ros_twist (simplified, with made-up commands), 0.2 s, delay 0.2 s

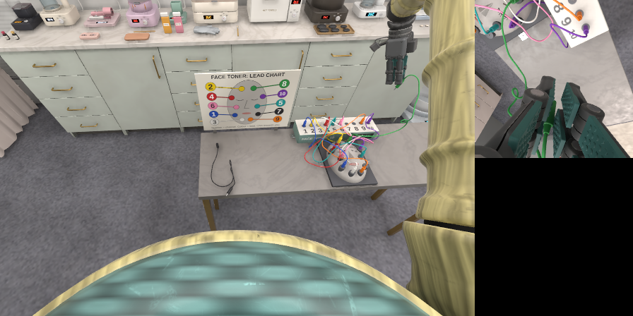R 859 -587 318, -29 -29 -91, 73 -69 -2, 11. Base. Camera 125 -1 809, 60 0 -80, 0 -100 0

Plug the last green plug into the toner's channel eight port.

twist: {linear: {x: 0.066, y: 0.096, z: -0.203}, angular: {x: -0.16, y: 0.15, z: -0.05}}
gripper: {position: 0.006}
cmd_vel: {linear: {x: 0.000, y: 0.000}, angular: {z: 0.00}}
